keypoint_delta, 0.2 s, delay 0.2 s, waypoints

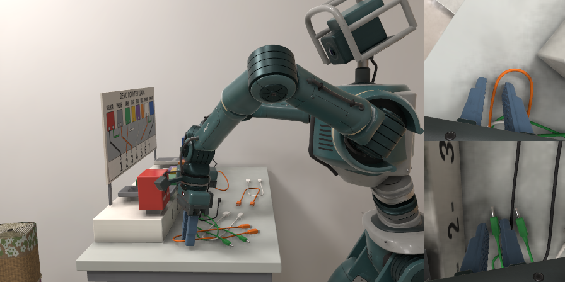R -64 368 1232, -13 99 10, 98 12 15, 16. L -67 373 1005, -15 99 -5, -32 -1 95, 22. Base. Camera 392, 0 14 99, 100 3 0

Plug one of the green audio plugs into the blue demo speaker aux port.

R500508500500500499500500499 L500501500 B500500500
